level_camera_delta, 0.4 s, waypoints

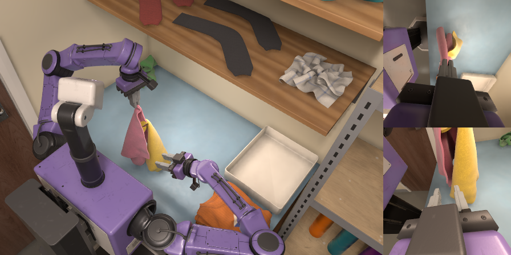R -69 1042 710, -78 40 47, 52 0 86, 34. L -165 822 802, 0 100 0, 71 0 70, 3. Base. Camera 1189, 3 76 65, 100 -4 0

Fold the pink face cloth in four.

R464513533501490503495 L500500500500500500497 B500500500
